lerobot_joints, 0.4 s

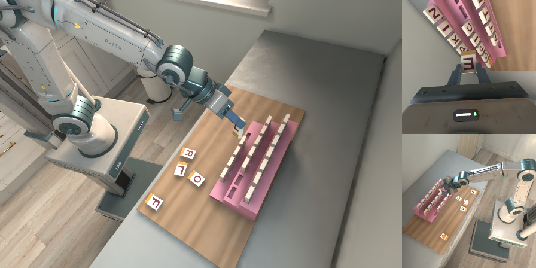R joints -23 9 -17 114 1 19 -43, 606 67 246, 63 4 -78, -61 65 -45, 35. Torso joints 512. Base. Camera 670 -281 718, -26 50 -83, 95 30 -11
{"j1.pos": -23.1, "j2.pos": 8.8, "j3.pos": -16.6, "j4.pos": 113.6, "j5.pos": 0.9, "j6.pos": 18.9, "j7.pos": -43.3, "grip.pos": 32, "t1.pos": 512.2, "forward.pos": 0.0, "left.pos": 0.0, "turn_left.pos": 0.0}

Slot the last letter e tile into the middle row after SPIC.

{"j1.pos": -19.4, "j2.pos": 12.4, "j3.pos": -20.6, "j4.pos": 121.4, "j5.pos": 13.1, "j6.pos": -2.1, "j7.pos": -22.1, "grip.pos": 23, "t1.pos": 512.2, "forward.pos": 0.0, "left.pos": 0.0, "turn_left.pos": 0.0}
